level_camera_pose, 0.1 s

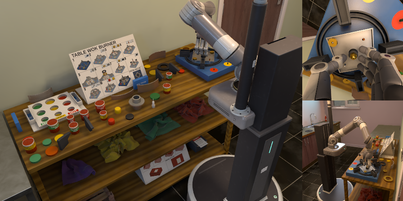R 314 910 1739, 0 100 -1, -44 -1 -90, 34, tips 0 -29 176, 30 27 178, 0 28 178, -30 27 178. Base. Camera 1010, -2 60 80, 100 4 0
R578728685500600499456499410034t500500500i500500500m500500500r500500500 B500500500

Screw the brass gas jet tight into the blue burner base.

R579729684500600499498499400034t500499500r500501500
